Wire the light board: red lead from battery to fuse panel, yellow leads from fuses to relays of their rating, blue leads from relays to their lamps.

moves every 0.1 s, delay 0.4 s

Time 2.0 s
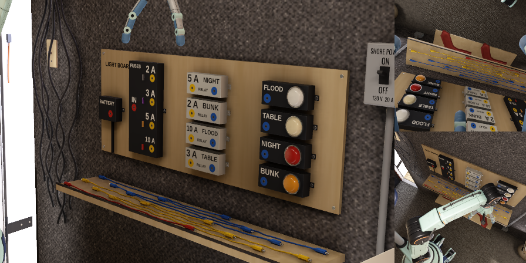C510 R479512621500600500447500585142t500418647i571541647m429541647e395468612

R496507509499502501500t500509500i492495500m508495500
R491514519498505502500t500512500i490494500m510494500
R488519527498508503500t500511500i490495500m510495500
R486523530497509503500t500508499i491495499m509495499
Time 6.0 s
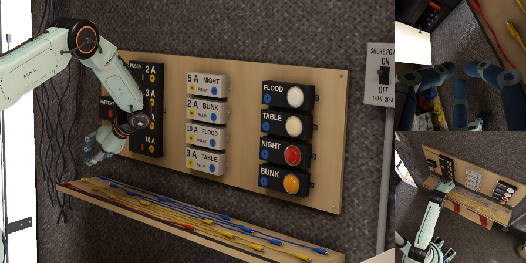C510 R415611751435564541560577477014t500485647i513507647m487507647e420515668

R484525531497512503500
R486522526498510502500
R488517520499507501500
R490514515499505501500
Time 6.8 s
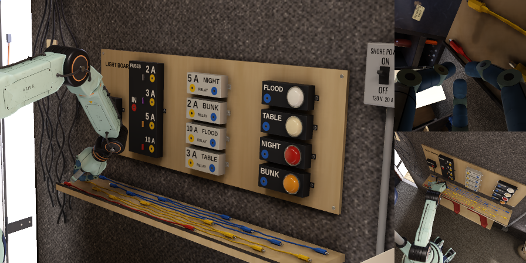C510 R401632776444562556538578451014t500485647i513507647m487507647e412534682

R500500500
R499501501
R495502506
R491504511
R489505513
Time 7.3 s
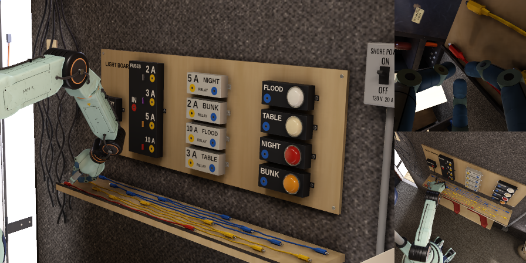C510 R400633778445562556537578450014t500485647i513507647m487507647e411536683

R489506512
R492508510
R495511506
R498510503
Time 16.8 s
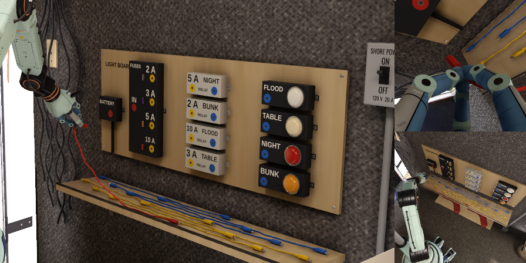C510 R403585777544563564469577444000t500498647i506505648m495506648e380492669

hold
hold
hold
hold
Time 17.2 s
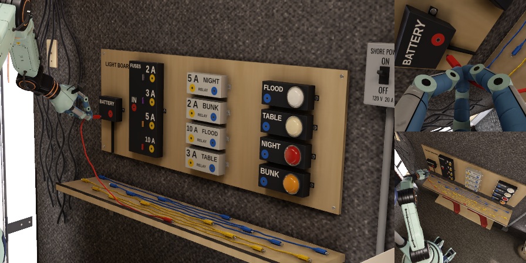C510 R409580783561554558460584463000t500498647i506505648m495506648e377499675

hold
hold
R506499506502506497500
R511498510504511495500
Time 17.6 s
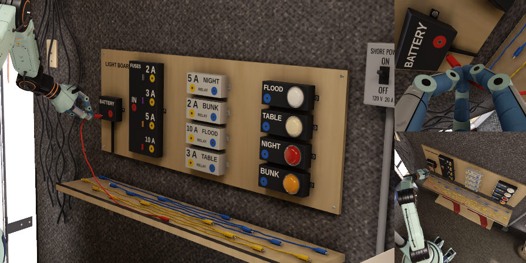C510 R409580783562554558461584464000t500498647i506505648m495506648e377499675

R509500510503509497500
R506500506
R505500503
R504499503
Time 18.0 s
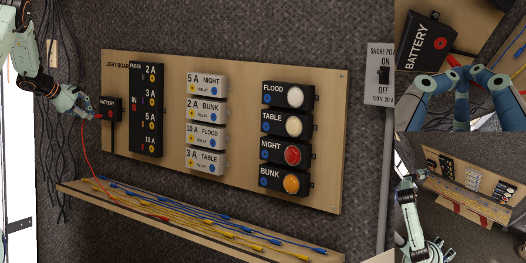C510 R411580784564552556461585466000t500498647i506505648m495506648e377500677

R502500503
R501500502
R502500502
R503500502
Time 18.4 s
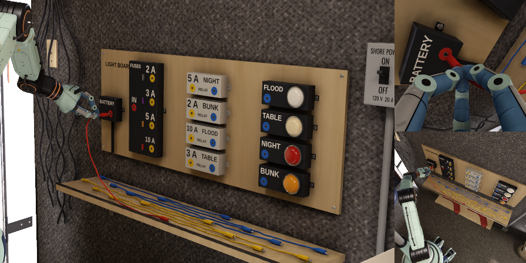C510 R414580787570549552460587472000t500498647i506505648m495506648e376505680

Rm544471438
hold
hold
hold
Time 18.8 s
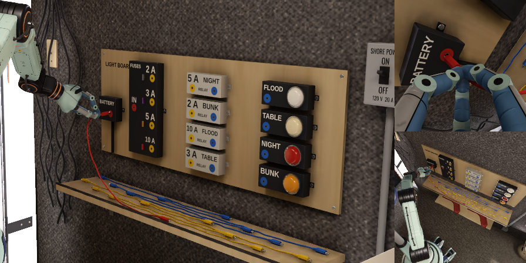C510 R414580788570549552460587471000t500498647i506505648m496506648e376506681

R500500500
R498500498
R498500498
hold
R500500500
R502500502
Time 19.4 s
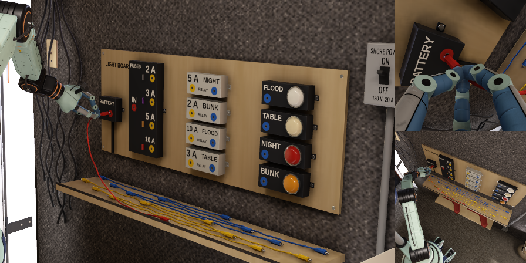C510 R414579788570549552460587471000t500498647i506505648m496506648e376506681

R503500502
R502500502
R502500502
hold
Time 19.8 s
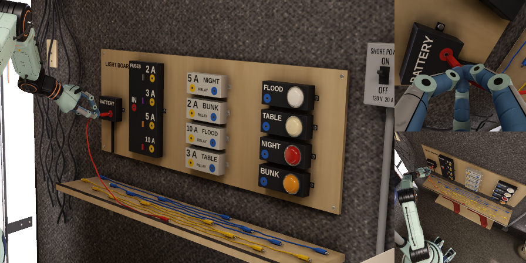C510 R414579787570549552460587471000t500498647i506505648m495506648e376505680

hold
hold
R505500504
R508500507
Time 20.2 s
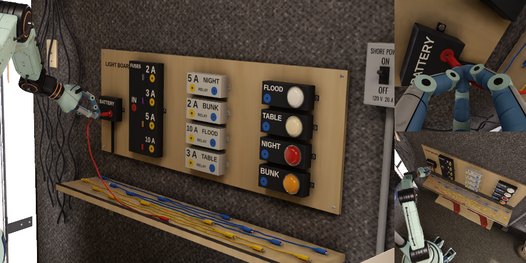C510 R415579788570549552460587471000t500498647i506505648m496506648e376506681

R509500508
R510500508t500539462
R511500509
R510502508
R510500506
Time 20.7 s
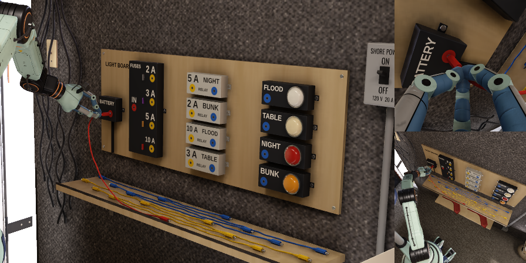C510 R415579789570549552460587471000t500499646i506505648m496507648e377507681

R509500506
R505501503
R502501499t500538464
R500501497
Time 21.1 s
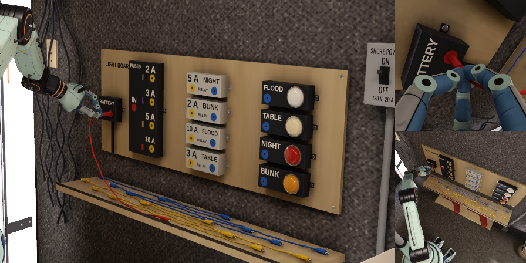C510 R416579790569549552460587471000t500499646i506506648m496507648e377508682

R499501497t500539463
R499500498
R499500499t500536469i457474449m542472448
Rt500531475i461476459m538474458
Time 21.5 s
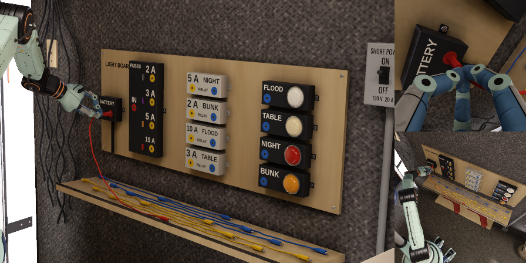C510 R416579790570549552460587471000t500499646i506505648m496507648e377507681

Rt500530476i462476461m537475460
Rt500528478i464478465m535476464
Rt500520485i472483476m526481475
R500500500t500502495i491493491m508492491
R499499499t500489499i505502498m493501498
R496498497t500489500i507504499m491502499
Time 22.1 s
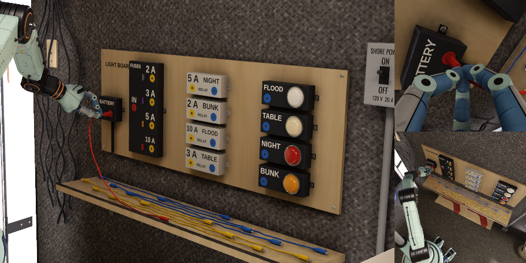C510 R416579789570549552460587472000t500498647i506505648m496506648e377507681

R490496490i507505500m492503500
R485494483i505504501
R486494477500502500500i501501500m498501500
R491497470499506501500
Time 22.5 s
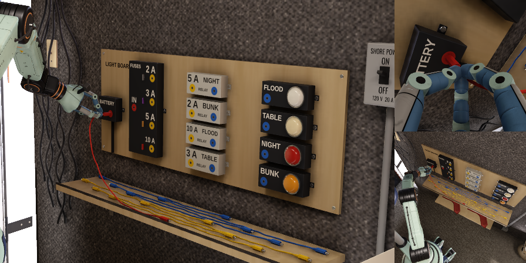C510 R416579789570549552460587471000t500493646i508503646m493505647e377507681

R498502461499509502500m501500500
R504505454499512502500
R509509451499514502500
R512513453499516503500
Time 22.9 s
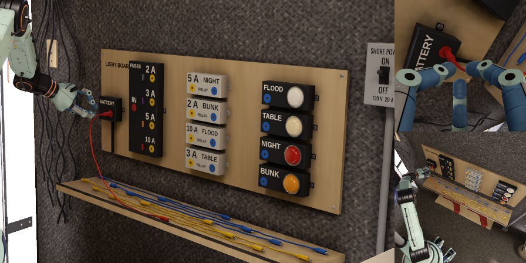C510 R411577782570549552460587472015t500485647i514508646m486508646e375501677

R516517454499518503500
R517519456499519503500
R519521457498519504500
R520523459498520504500
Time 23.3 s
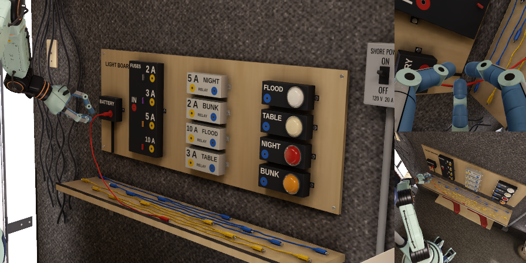C510 R412580763576551540454586478014t500485647i513508646m487508646e375494672

R522525461498521504500
R522527462498521504500
R524529464499521504500
R525529467499520503500
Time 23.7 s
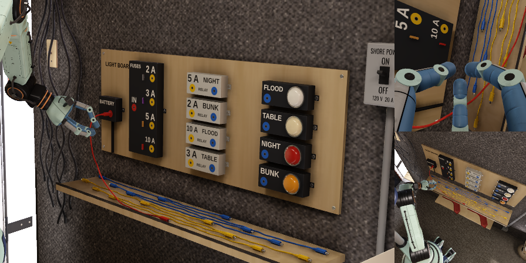C510 R419588744581556519445583490014t500485647i513508646m487508646e377493670

R527530469499520503500
R528532471499520504500
R530534474499519504500
R532534478499517504500
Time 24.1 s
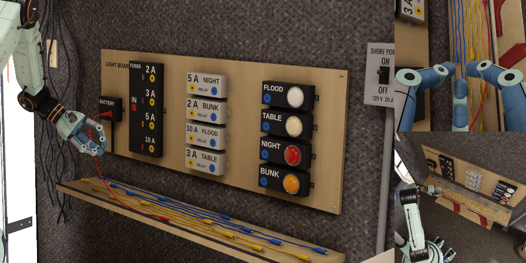C510 R429599727579561493440580507014t500485647i513508646m487508646e383498673

R535534482499516503500
R537534487499514503500
R536530493499512502500
R534525498500510502500
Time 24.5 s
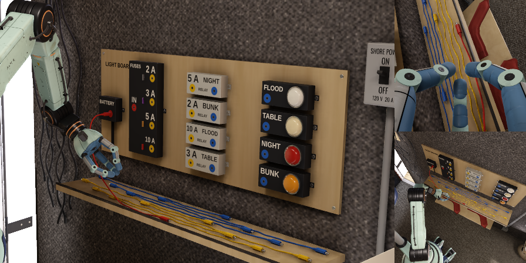C510 R441613714571564470440577523014t500485647i513508646m487508646e392507678

R529518503500507501500
R522512505500504501500
R512507504500502500500
R505502502
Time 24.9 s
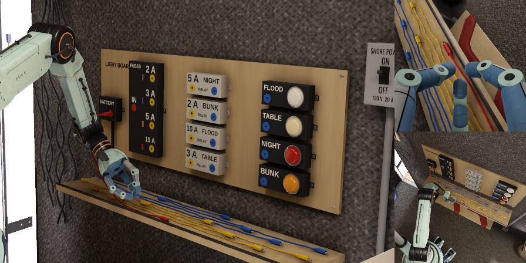C510 R457627708559566454443575534014t500485647i513508646m487508646e404521681

hold
hold
hold
hold
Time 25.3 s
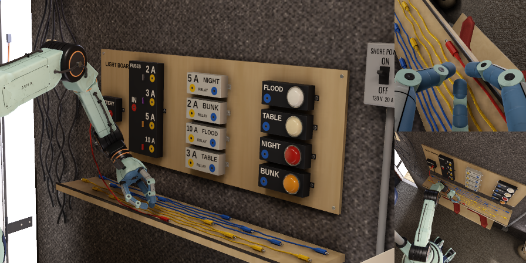C510 R466633709554567449445574539014t500485647i513508646m487508646e410532683

hold
R500500501
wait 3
R506503494
R512505487
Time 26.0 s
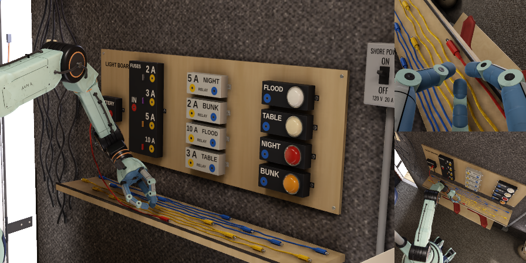C510 R466633710555567450445574539014t500485647i513508646m487508646e410532683

R514506485
R514506486
R510509490
R506511494
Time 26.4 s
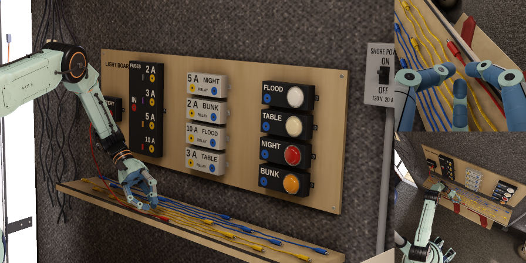C510 R468634708555567450445574539014t500485647i513508646m487508646e411532682

R503510498
R502507501i500501501
R505506504
R508505507i501505503
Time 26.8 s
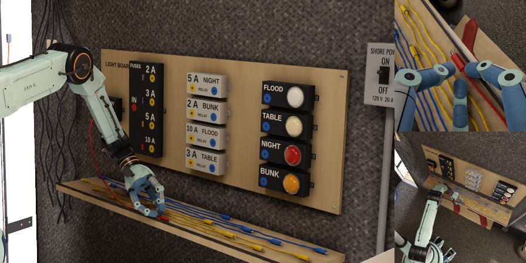C510 R473638703555567450445574539014t500485647i513508646m487508646e414532680

R510503510i501506503
R510502510i499510503m497502502
R501501508m496503502
R493500505i498508501
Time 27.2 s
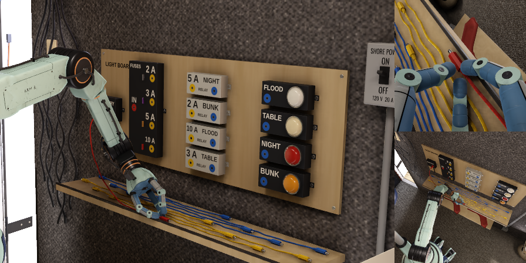C510 R475640704555567450445574539012t500485647i514501645m489506645e415535681

R493500503i498508500m496504502
Ri499508500
Rm498504501
Ri500507501m499504501
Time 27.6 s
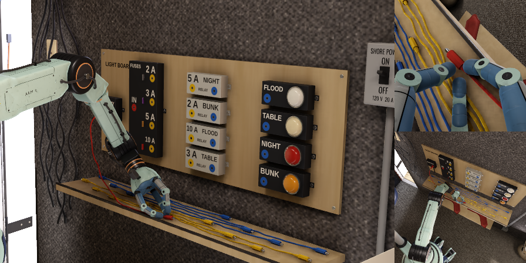C510 R476639707555567450445574539013t500485647i514505647m488505646e416539681

Ri500507501
hold
hold
Rm500503501
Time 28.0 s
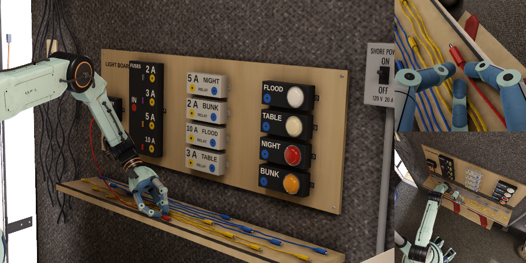C510 R475639707555567450445574539014t500485647i512507646m486507647e415538682

Ri501507501
hold
hold
hold
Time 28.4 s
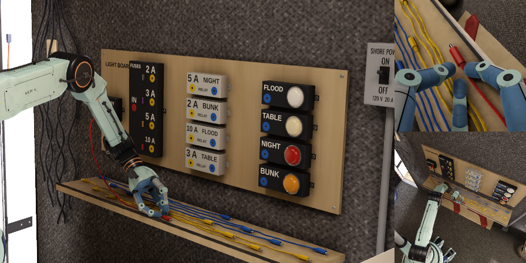C510 R475639707555567450445574539014t500485647i512507646m486507647e415538682

R497503501t500504500i498503501m504500500
R495504500t500505500i496499500m505498500
R496506500t500505500i496498500m506498499
R498507500t500505500i496499500m506498499
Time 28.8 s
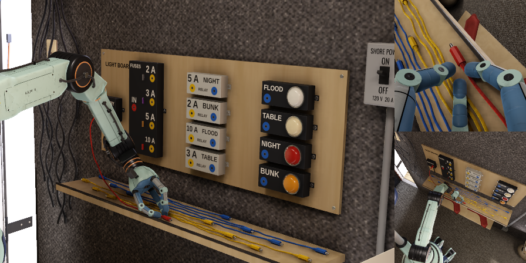C510 R475639707555567450445574539014t500485647i513507646m486507647e415538682

Rt500505500i496500501m506499500
Rt500505500i495502501
Rt500506499i494502500m505499500
Rt500508499i492501500m506499500
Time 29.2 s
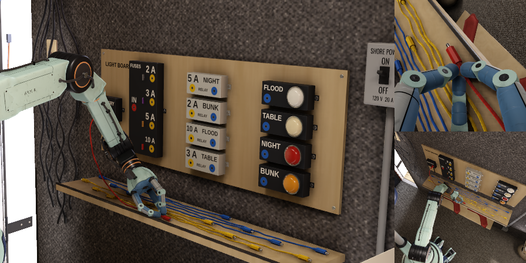C510 R474640708555567450445574539004t500490647i510502646m491503647e414538682

R501504499t500509498i492500499m507499499
R501503499i491500499m507499499
R501498499t500509496i491499496m509498496
R501491499t500513494i487497493m513495493
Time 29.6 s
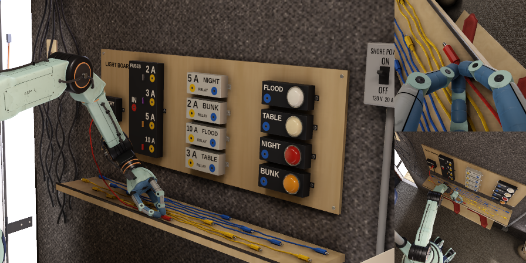C510 R474640708555567450445574539001t500491648i510500648m493502648e414539682

R498482502
R494476506i488495493
R495483505
R498494502
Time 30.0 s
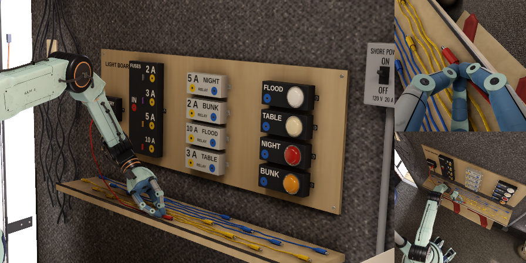C510 R474639708555567450445574539000t500494649i506501649m493503649e414538682

hold
hold
hold
hold
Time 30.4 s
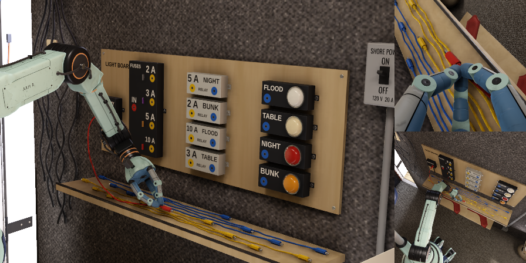C510 R472632709555567450445574539000t500495649i507503649m495505649e413532681

hold
hold
hold
hold
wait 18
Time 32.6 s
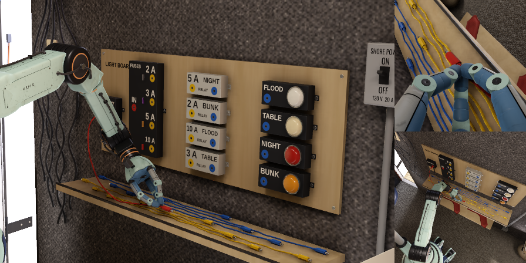C510 R472632709555567450445574539000t500495649i507503649m494505649e413532681

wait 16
R492485503500496500500t500520488i475486482m524484482
R484469506501491500500t500533475i461478462m539476461
R477460508501487499500t500543459i453473437m547471436
R474459509501484498500i453473437m546471436
R473458512501481498500i453473437m545471436
R473459514500479499500
R472460516500478499500t500541461
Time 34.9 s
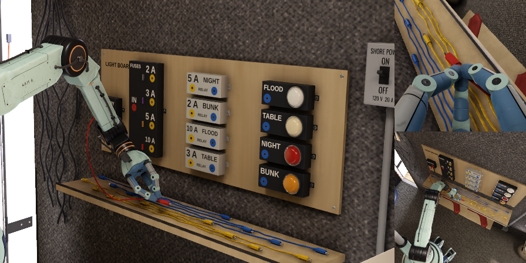C510 R469626711558567454443574535000t500496648i506503649m496505649e410525680

R472462517501477498500
R473463519501476498500
R474464521501475498500
R475466523501475499500
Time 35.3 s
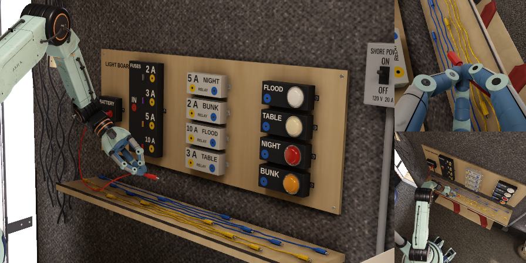C510 R458608716570566473437575519000t500497647i506503649m497506648e400505674

R475467526501475499500
R476469530502476498500
R478471534502477498500
R481475537501478499500
